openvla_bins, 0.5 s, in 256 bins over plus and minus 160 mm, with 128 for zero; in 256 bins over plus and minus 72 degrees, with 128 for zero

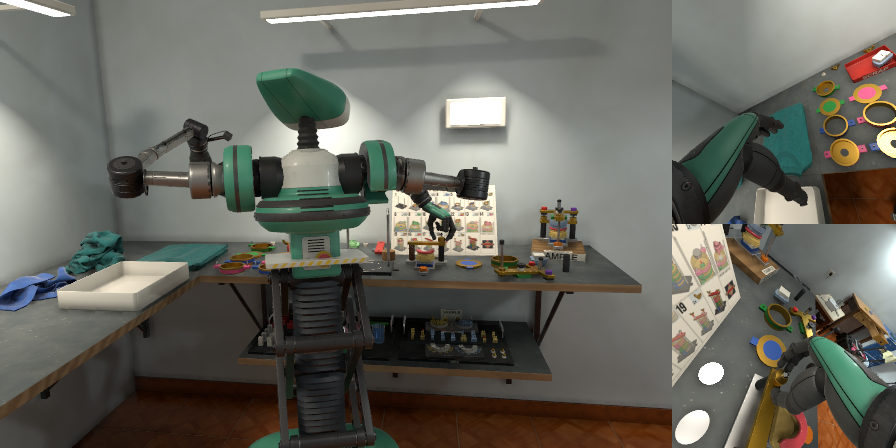R 390 48 1898, 3 98 19, 94 4 -33, 33, tips 15 23 124, 24 71 125, 6 71 125, -10 40 66, -21 39 59. L -458 -141 1817, 2 98 18, 16 18 -97, 96, tips 15 12 123, 21 -106 124, 4 -106 125, -13 -107 122, -28 -104 102. Base. Camera 523, -3 -98 -19

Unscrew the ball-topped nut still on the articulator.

127 128 128 128 128 128 54 128 133 128 128 123 128 128 124 128 128 128 128 128 128 128 128 128 128 128 128 128 255 128 128 128 128 128 128 128 128 128 128 128 128 128 128 128 128 128 128
